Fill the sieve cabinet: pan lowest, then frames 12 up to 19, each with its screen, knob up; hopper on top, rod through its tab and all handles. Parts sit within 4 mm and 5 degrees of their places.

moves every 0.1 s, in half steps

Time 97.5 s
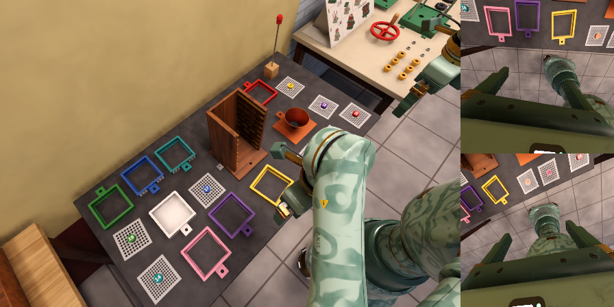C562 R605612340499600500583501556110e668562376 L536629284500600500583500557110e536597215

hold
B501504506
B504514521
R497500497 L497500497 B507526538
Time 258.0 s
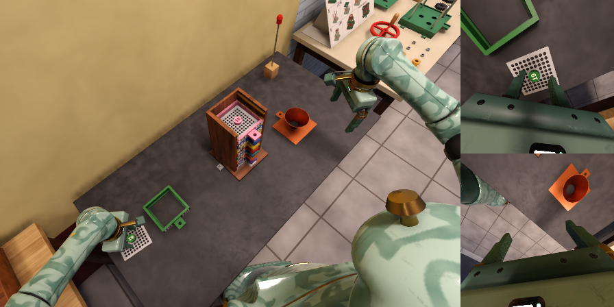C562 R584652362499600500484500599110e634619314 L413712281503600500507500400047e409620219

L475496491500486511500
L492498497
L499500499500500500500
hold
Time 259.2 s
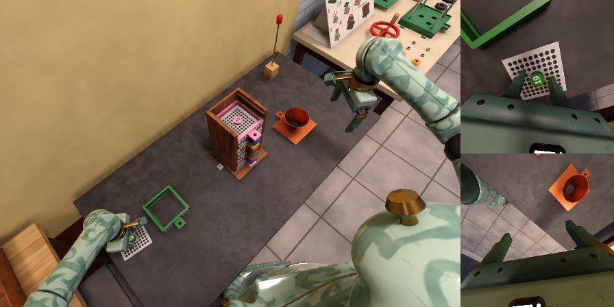C562 R584652362499600500484500599110e634619314 L411722282500600500510500401047e412629220

L500502500
hold
L500500500500500500466
hold
hold
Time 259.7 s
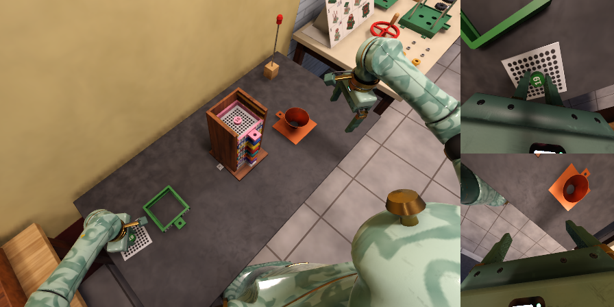C562 R584652362499600500484500599110e634619314 L411722282500600500510500401027e412630220

hold
L500494497
L499476499
L504454504500498500500
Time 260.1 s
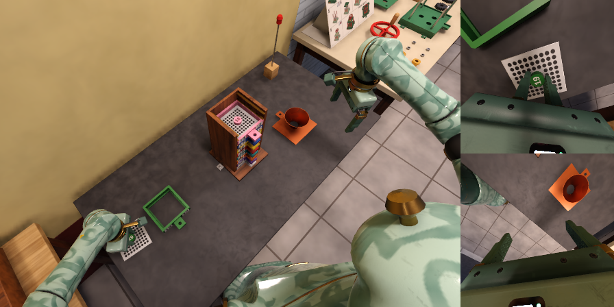C562 R584652362499600500484500599110e634619314 L411720282500600500510500401027e411628220

L525446523500496497500
L545450545497492494500
L566468564497488491500
L578484575500486489500
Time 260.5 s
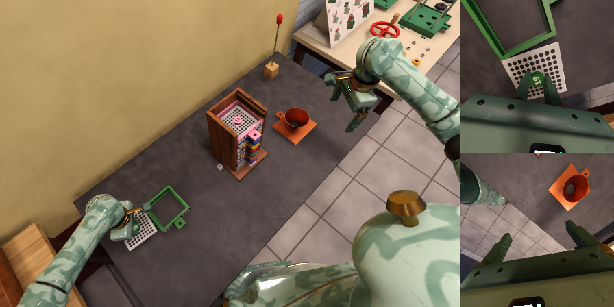C562 R584652362499600500484500599110e634619314 L419710291503600499516498401027e411629224

L584494581502486487500
L581496578500488486500
L564496563499490484500
L544496544500494486500
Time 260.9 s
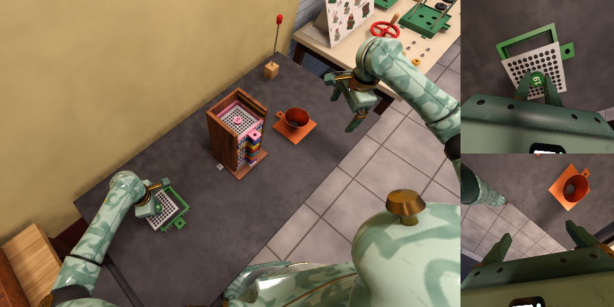C562 R584652362499600500484500599110e634619314 L436709307514599499524496403027e418641236

L522498521
L507498504500498497500
hold
L500500500500500500500
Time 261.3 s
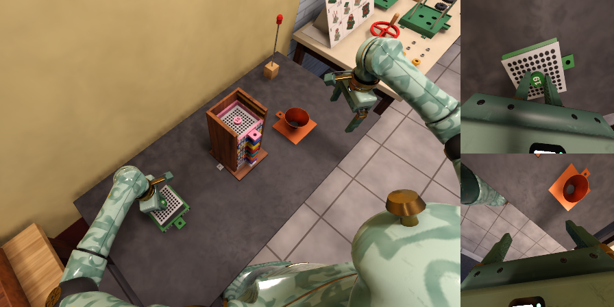C562 R584652362499600500484500599110e634619314 L438709309517598500526495403027e419643238

L500500500
hold
hold
L502508496
L503518494500502500500
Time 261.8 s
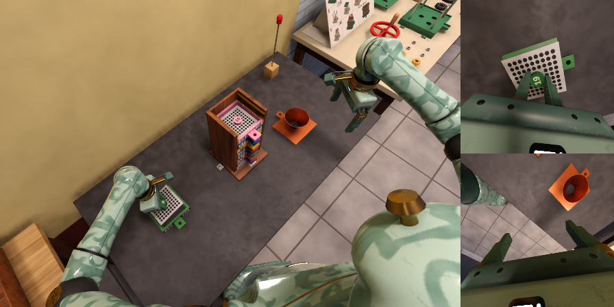C562 R584652362499600500484500599110e634619314 L438709310517598500525496403027e419643238

L503524494
L501524499
L497524500
L496522498500500503500
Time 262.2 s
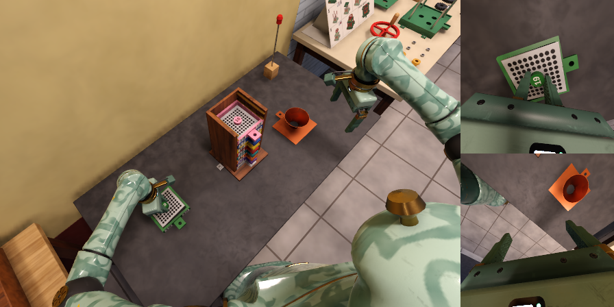C562 R584652362499600500484500599110e634619314 L439715309517598500524495403027e421646238

L499520499501500510500
L503518500501500518500
L503516500501500524500
L503514500499500523500
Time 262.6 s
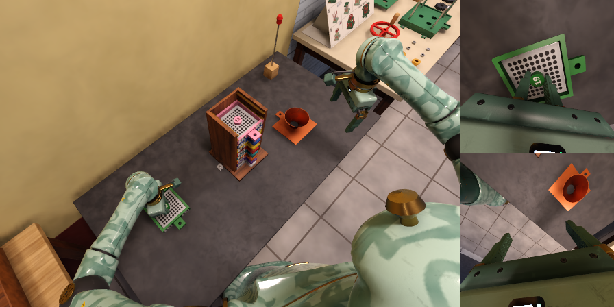C562 R584652362499600500484500599110e634619314 L438719309506600500525498403027e423648239

L503508500501500513500
L501502499501500504515
hold
hold
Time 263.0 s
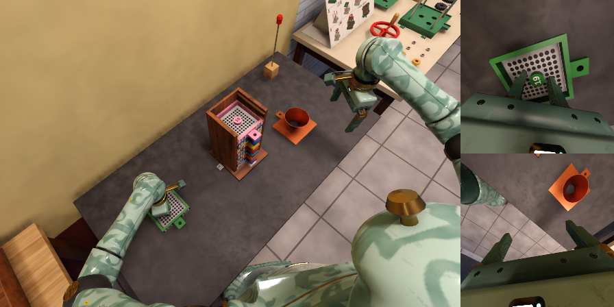C562 R584652362499600500484500599110e634619314 L439721309500600500525500403042e423649240

hold
L500496500
L500480500
L501462504499498499500
L508454529500484492500
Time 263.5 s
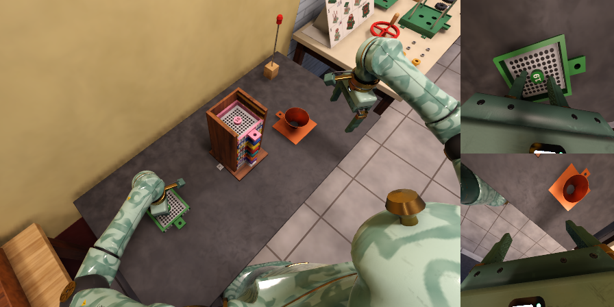C562 R584652362499600500484500599110e634619314 L439717309500600500526500403042e422647240

L514456558502470484512
L523468583503460480500
L528482597506454478500
L531492603511454479500
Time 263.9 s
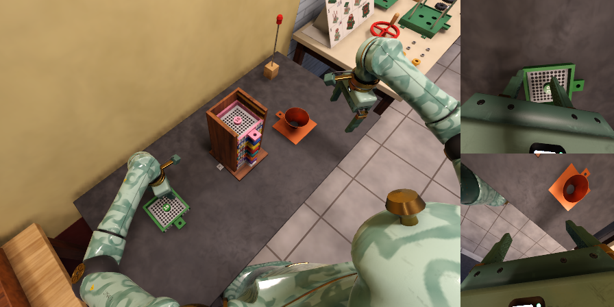C562 R584652362499600500484500599110e634619314 L442710323511599503546497412054e427648251

L533494603515454481500
L536498603519454482500
L535500604523452484500
L535502604529450484500
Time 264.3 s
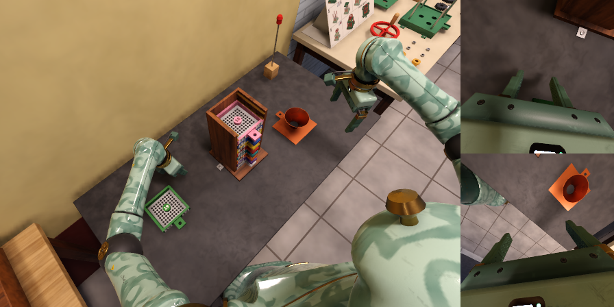C562 R584652362499600500484500599110e634619314 L450709348523595522576497435054e436651263

L535502602533450486500
L531504589537450487500
L525506570539452489500
L515506546533462491500
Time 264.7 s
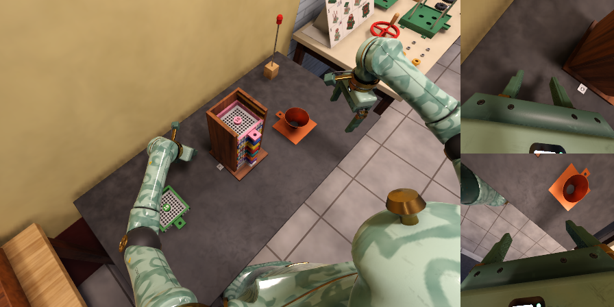C562 R584652362499600500484500599110e634619314 L456710365520585548593499462054e445656266

L509502527524476494500
L502500511514488498500
L501500501
hold
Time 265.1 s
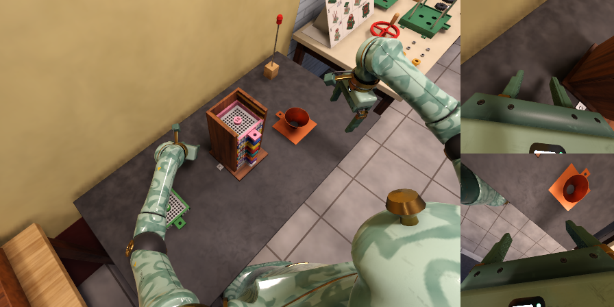C562 R584652362499600500484500599110e634619314 L458711370515577563597500477054e447659264

hold
hold
B500496505
B500490514
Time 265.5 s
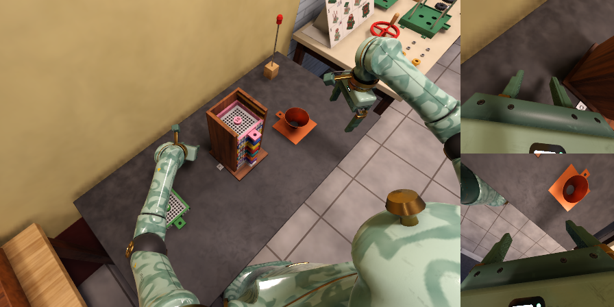C562 R583652362499600500483500599110e634619315 L457711370514576563598500478054e447659263

B501482524
B502475532
B502468541
B503462550
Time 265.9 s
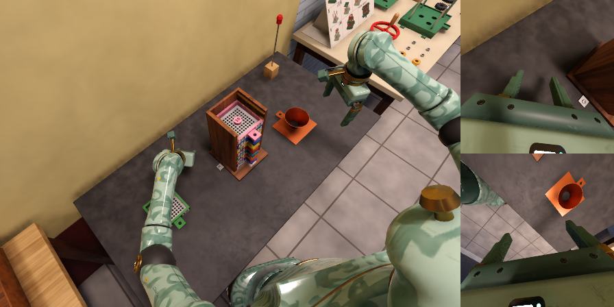C562 R579652368499600500473500596110e635619325 L453711362507577564599500489054e454659256

B504456558
B505451565
B505447570
B506444575
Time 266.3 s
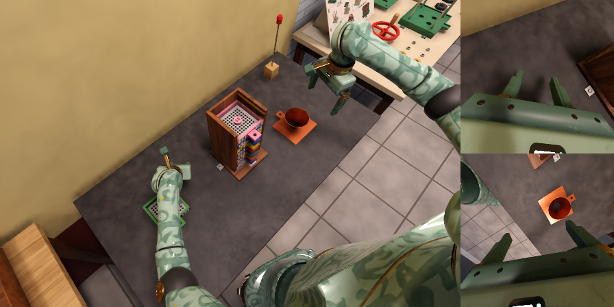C562 R572652377499600500457500590110e633619345 L449711349496577564600500506054e468659244

B506441578
B507439581
B507438582
B507438582
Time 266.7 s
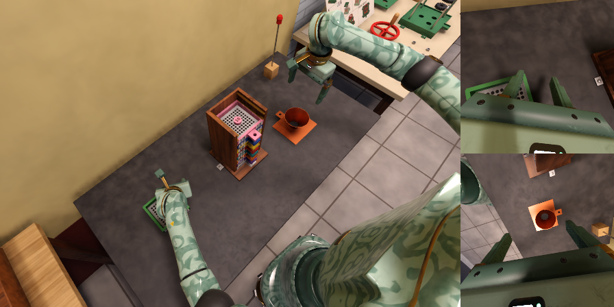C562 R557652387500600500434500575110e626619370 L446711328479576561595500532054e490659232

B506439581
B506441579
B506443575
B506446570
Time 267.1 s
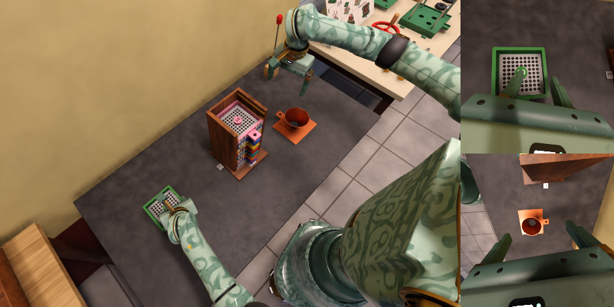C562 R543652392500600499419500558110e613619392 L448711309466576555585500553054e513659226

B505451564
B504457558
B503462551
B502468542
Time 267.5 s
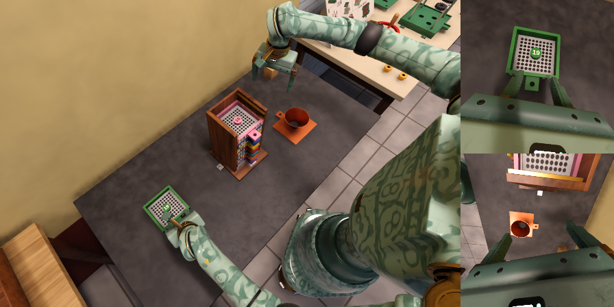C562 R532652394500600499411500545110e600619406 L451711298458576549576500565054e531659226

B501475533
B501482524
B501489514
hold
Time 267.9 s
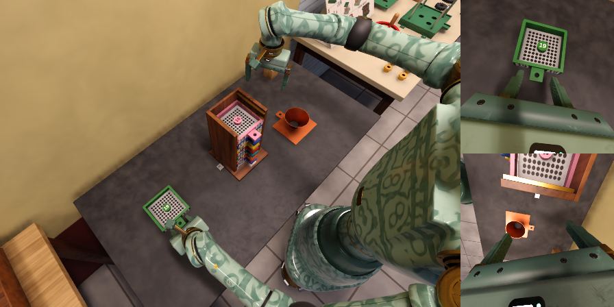C562 R527652395500600499408500538110e594619412 L454711292454577545571500571054e539659226

hold
hold
hold
hold
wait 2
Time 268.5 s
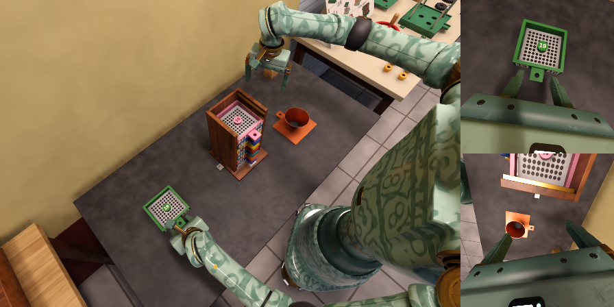C562 R527652395500600499408500538110e594619412 L454711292455577546571500571054e539659226

R511514503496490501500 L497510506
R522532506491478503500 L493522512
R538554511487466504500 L491532517
R548568516484454504500 L492536515
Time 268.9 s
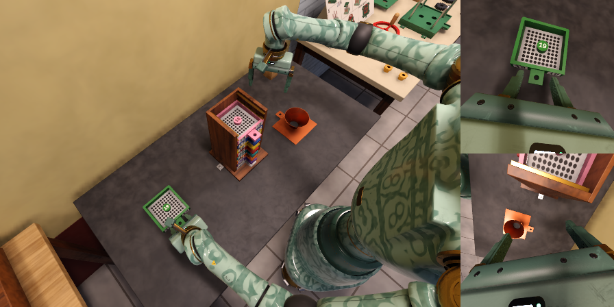C562 R530656395499600495404500528110e600626413 L452714294455576546571500571054e538659231

R555576515480448502500 L497532508
R556578516479448501500e555568495 L500522503
R559580516480448499500 L501512499
R559580516480446497500 L501504499500500500462
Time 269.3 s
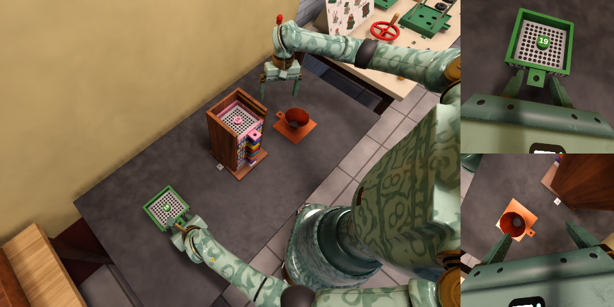C562 R543675400503598479401500486110e612640413 L452720296454576546571500571054e537659235

R559578519482446495500
R559578519480446494500
R560576518482448492500e519522491
R557572517485450490500e512518492
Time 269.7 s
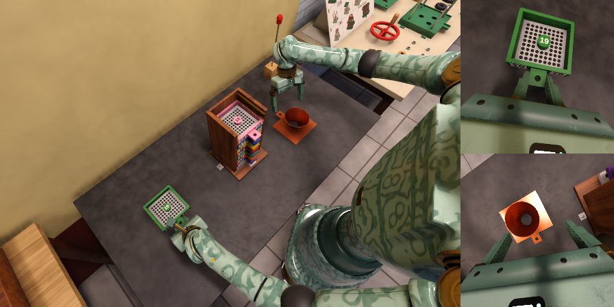C562 R556692404518594469414500449110e618647411 L452720295455576546571500571031e537659235

R545556516490462493500e504510496
R529538511493474496500e501502499 L500496500
R515516508497486497500 L500476500
R506504500 L503450500
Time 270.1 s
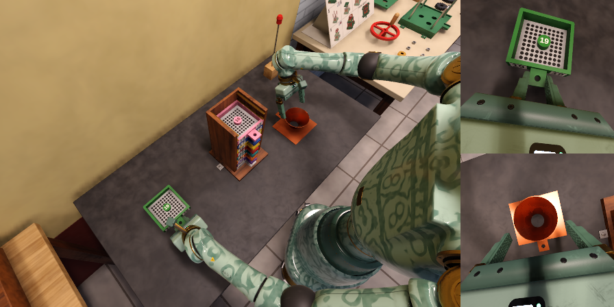C562 R563701406529591469427500432110e618648410 L452719295455577545571500571031e537659234

L523428501499500499500
L547414500497502497500
L569414498496502498500
L584420498496502498500
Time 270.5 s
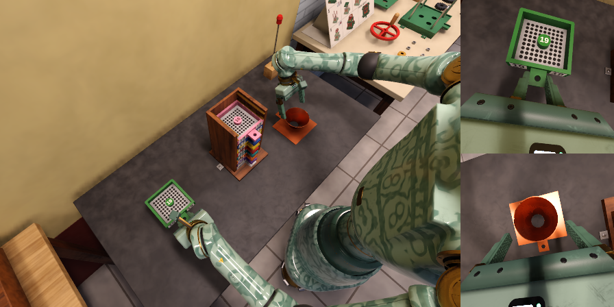C562 R563701406529591469427500431110e618648410 L461702295456579543571501570031e540660223

L589426502496504496500
L589426502496504496500
L590428503496502496500
L592428507
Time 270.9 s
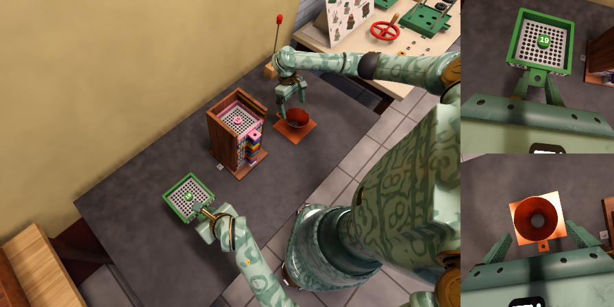C562 R563701406529591469427500431110e618648410 L480687295458581541572502569031e543659214

L593430512497502497500
L594432513497500497500
L593432517
L593432523
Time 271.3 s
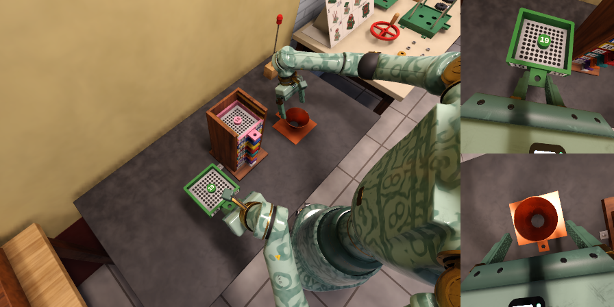C562 R563701406529591469427500431110e618648410 L497675297459582539572503570031e543658213

L595436529
L595442534501500499500
L595448546504500499500
L592454557507500502500
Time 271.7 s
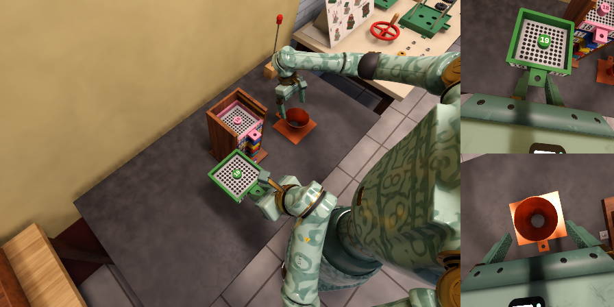C562 R563701406529591469427500431110e618648410 L519661304458582540571502570031e538657223

L587466569508502503500
L580478576510504505500
L560488567510504505500
L538496549508502503500
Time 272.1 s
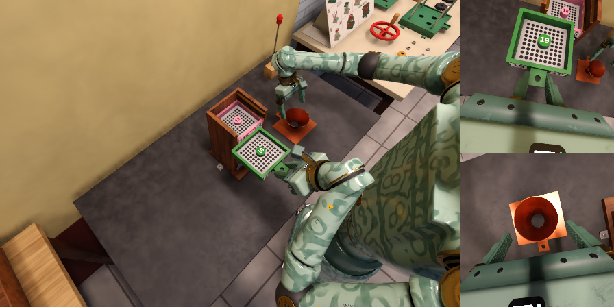C562 R563701406529591469427500431110e618648410 L535656319456578545572501569031e535657241

L520500525504502502500
hold
hold
L500498500
hold
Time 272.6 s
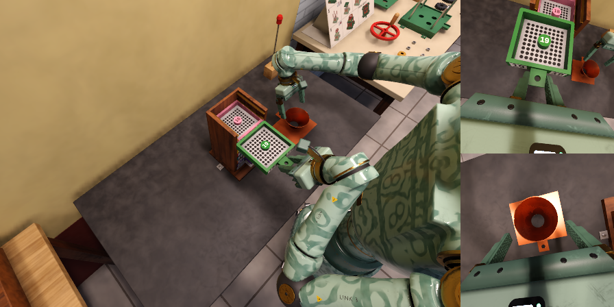C562 R563701406529591469427500431110e618648410 L537656322456577547573500569031e536658244

hold
hold
R510514493 L515516525500500503500
R519528485500498500500 L525530548
R525538480 L518522543500498503500
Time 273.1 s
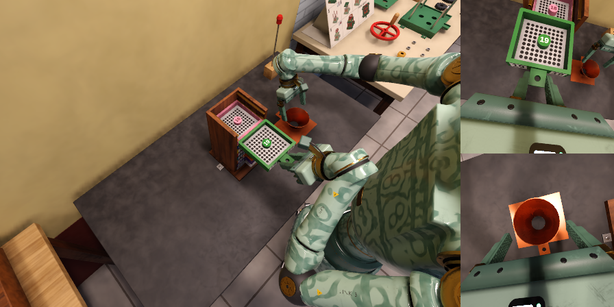C562 R564703405529591469427500431110e620650409 L539659326456577546573501569031e539659249

R526538478500498500500 L501506527
R520530481 L490500515501500501500
R513520485 L487498512
R507510493 L488498514
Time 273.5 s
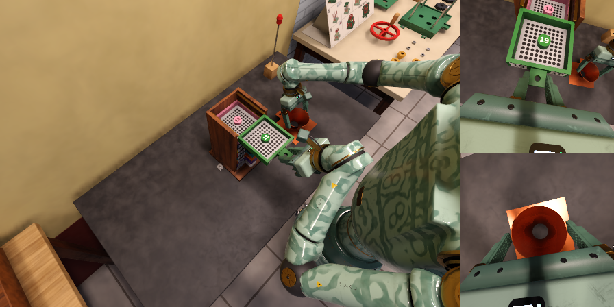C562 R569711401530591470428500430110e624654407 L538661332454576546572501569031e539659251

R503502497500500500478 L487498515
L485498516
L482498516
L478498521
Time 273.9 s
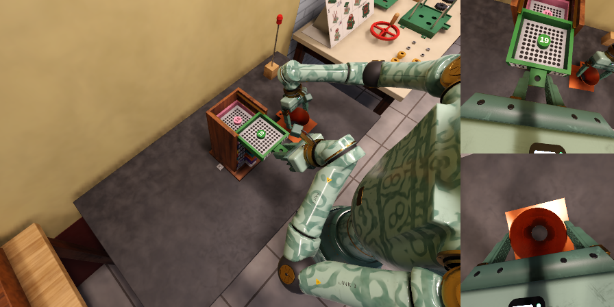C562 R569711400530591470428500430104e625654407 L535661336455576546572501569031e537657253

R500496500 L472498529
R500476500 L456498544
R499450499500502500500 L443496556
R492418494500518506500 L440498562
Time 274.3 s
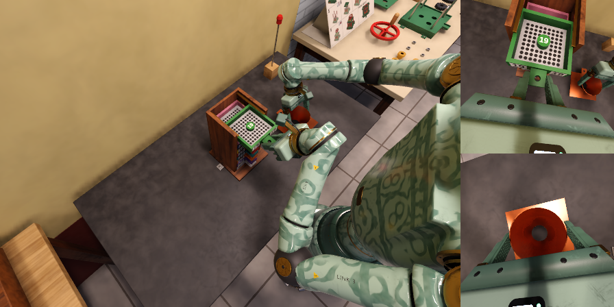C562 R569707400530591470428500431104e625652409 L526661345455577545572501569031e535653258

R485394487500536508500 L441498560501502501510
R479386478500552511500e533454538 L455498548
R475390474498564513500 L468498533501500501509
R473396474497570511500 L482498516
